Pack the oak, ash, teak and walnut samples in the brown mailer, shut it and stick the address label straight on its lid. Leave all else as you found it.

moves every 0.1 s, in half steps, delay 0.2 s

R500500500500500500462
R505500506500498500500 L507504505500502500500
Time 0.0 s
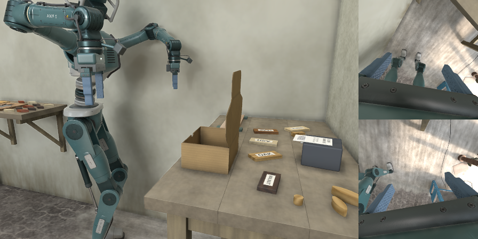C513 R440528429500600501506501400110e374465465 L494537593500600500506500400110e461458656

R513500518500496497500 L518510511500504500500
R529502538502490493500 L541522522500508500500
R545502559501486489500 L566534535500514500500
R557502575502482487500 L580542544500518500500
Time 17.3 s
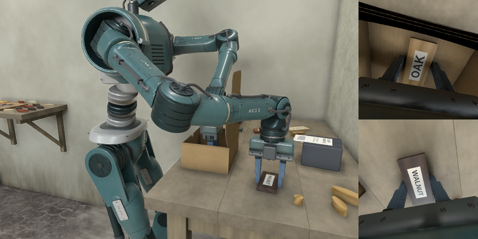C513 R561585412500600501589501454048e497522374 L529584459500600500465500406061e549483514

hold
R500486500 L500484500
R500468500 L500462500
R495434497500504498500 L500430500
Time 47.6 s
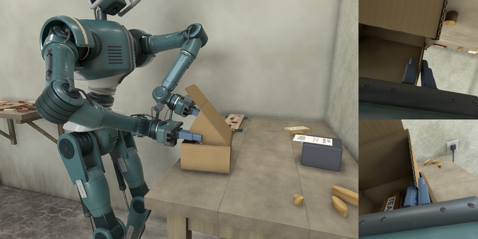C513 R517558437593508464464503407003e428523400 L530554481588536467535501594013e518475529

R500500496 L449478507502506506500
R500498496 L432466501507516512540
L420454488514532525540e498432527
L416440477522548534540e496398555
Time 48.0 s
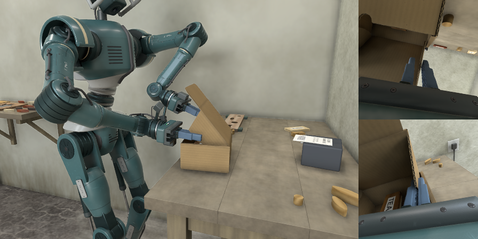C513 R517558438593509466465504406003e427523399 L520549482584541463540501592025e518472529

L421428473530558538533e494378588
R501498497 L432420473534560536500e486380606
L447416475537558533500e468388605
L466420479534552526500e456404586
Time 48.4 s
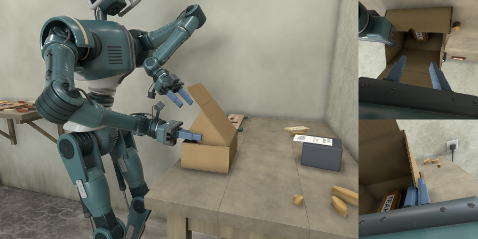C513 R517558438593510464464501407002e428523400 L505537478557564449568499574056e517455539

L479426480528544521500
L491434482525538516500
L501438480524534512500e507502529
L508440482526536511500e535536518
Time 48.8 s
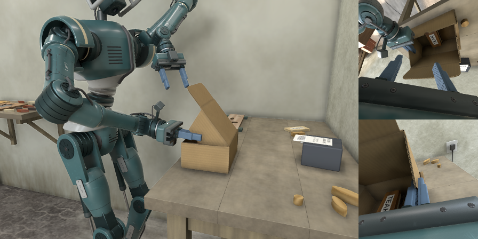C513 R517558437593510464464501407002e428523400 L498522474525584451589500546067e509435557

L522448480533540508500e538546492
L537448475539546506500
L552466463541550506500
L567494452539550502500
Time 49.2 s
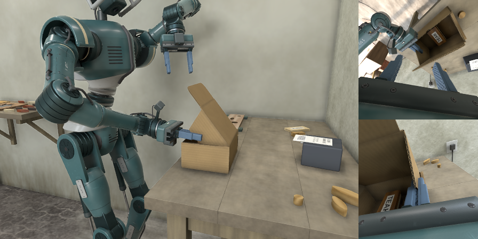C513 R517558437593510464463501407002e428523400 L503508469506595470599499515067e514441558

L572530448534542500500
L567558446526532496500
L553572454517522495500
L537574462511516496500
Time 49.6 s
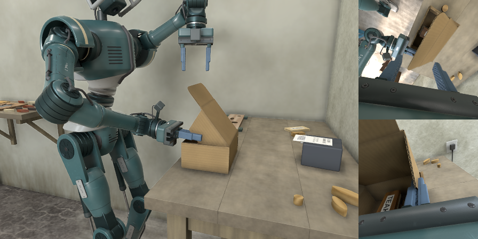C513 R517558437593510464464501407002e428523400 L515510460498600492599501487067e515449542

L513562478507510495500
L491546493
L484544498
L481544501
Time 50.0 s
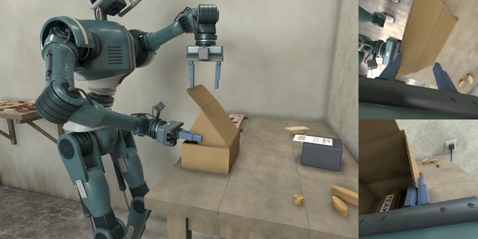C513 R517559436592510462462501408002e428523400 L519523454498600501597502476068e513461527

L481548501
L484546502
L492546501
L499544498
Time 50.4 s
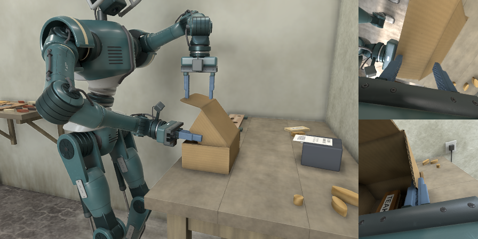C513 R517558437592509463463501407002e428523400 L515531454499600501597501476067e513462528

L506542498
L509544496e501518491
L516550498e501524487
L520552496
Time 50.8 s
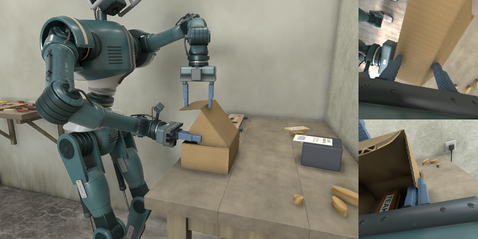C513 R516559437592509463463501407002e428524400 L515538454500600500597500476068e514466527

L523548498
L525542499
L523538499501498504497
R503492501499500498511 L518530502
